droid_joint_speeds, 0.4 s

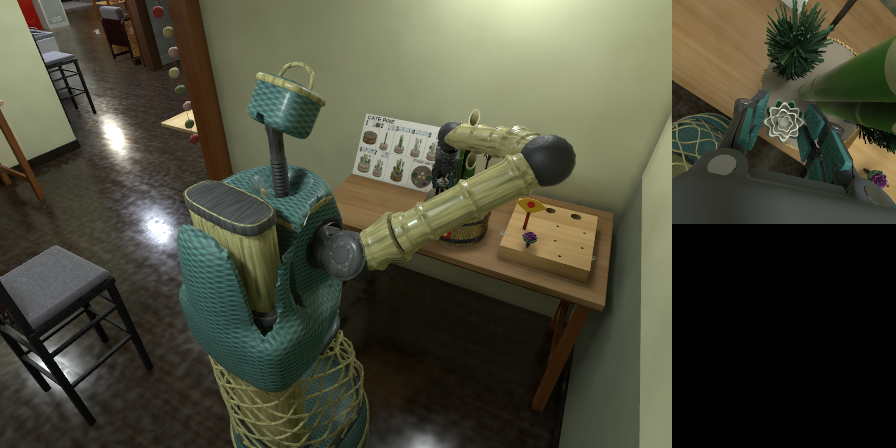R joints 141 46 43 119 108 55 31, 690 -189 188, 28 15 -95, 46 -89 0, 48. Torso joints 501. Base. Camera -629 -738 1020, 62 51 -59, 61 -79 -3

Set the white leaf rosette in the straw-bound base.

[-0.01, -0.01, -0.01, 0.00, -0.01, -0.01, 0.01, 0.65, 0.000, 0.000, 0.000, 0.000]
